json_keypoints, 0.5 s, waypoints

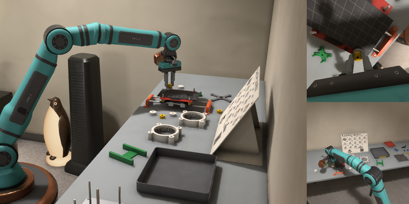R 901 96 92, 0 0 -100, -98 -22 0, 24. Base. Camera 358 -1676 687, 23 91 -35, 97 -24 2
{"arm": {"points": [900.9, 96.7, 212.4, 922.8, 101.1, 92.5, 879.5, 91.3, 92.4]}, "base": [0.0, 0.0, 0.000]}

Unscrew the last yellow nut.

{"arm": {"points": [900.6, 96.1, 212.9, 905.5, 114.9, 92.9, 896.7, 77.4, 92.9]}}
